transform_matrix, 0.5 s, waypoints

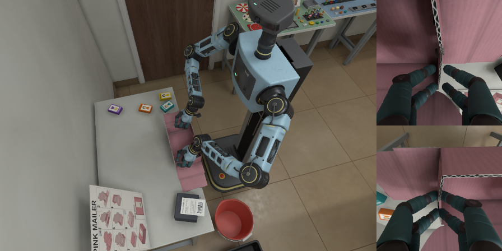R 420 -61 861, 47 0 -88, 1 100 0, 0, tips 19 -7 128, 19 5 128, -19 4 131, -19 -5 130. L 466 171 867, 50 -2 -87, 3 100 0, 12, tips 18 14 130, 19 -14 131, -19 -11 130, -19 13 130. Base. Camera 542 646 2016, -13 -51 -85, -97 26 -1
right matrix: -0.880 0.009 0.474 0.420 0.009 1.000 -0.002 -0.061 -0.474 0.002 -0.880 0.861; gripper: 0.000; thumb: 0.019 -0.007 0.128; index: 0.019 0.005 0.128; middle: -0.019 0.004 0.131; ring: -0.019 -0.005 0.130
left matrix: -0.866 0.029 0.499 0.466 0.024 1.000 -0.017 0.171 -0.499 -0.002 -0.867 0.867; gripper: 0.012; thumb: 0.018 0.014 0.130; index: 0.019 -0.014 0.131; middle: -0.019 -0.011 0.130; ring: -0.019 0.013 0.130
base: 0.000 0.000 0.000

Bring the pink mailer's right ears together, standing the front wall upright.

right matrix: -0.881 0.009 0.473 0.420 0.008 1.000 -0.003 -0.062 -0.473 0.001 -0.881 0.856; thumb: 0.019 0.016 0.114; index: 0.019 -0.028 0.101; middle: -0.019 -0.034 0.097; ring: -0.019 0.034 0.097
left matrix: -0.973 0.018 0.229 0.447 0.018 1.000 -0.004 0.172 -0.229 0.000 -0.973 0.876; gripper: 0.021; thumb: 0.018 0.018 0.130; index: 0.019 -0.019 0.131; middle: -0.019 -0.018 0.131; ring: -0.019 0.017 0.132
